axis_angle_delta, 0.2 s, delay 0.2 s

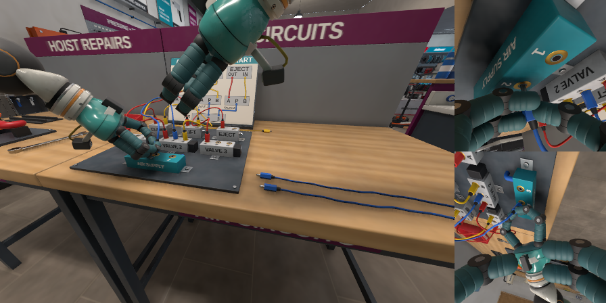R 447 70 1031, 33 66 -67, -94 16 -31, 20, tips 0 -19 129, 12 18 131, -12 18 130. L 538 172 907, 42 -57 -70, 90 36 25, 0, tips 0 11 130, 12 0 128, -12 -10 131. Base. Head 0 26. Camera 200 0 1057, 90 0 -43, 0 -100 0

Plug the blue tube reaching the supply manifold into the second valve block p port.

right position: 0.0 0.0 0.0; gripper: 2.1; thumb: 0.0 -0.1 0.0; index: 0.0 0.0 0.0; middle: 0.0 0.0 0.0
left position: -0.5 0.6 -0.6; rotation: 0.34 0.92 0.17 0.3; gripper: 0.0; thumb: 0.0 -1.7 -1.4; index: 0.0 0.0 0.1; middle: 0.0 2.0 -1.6
base: 0.0 0.0 0.0
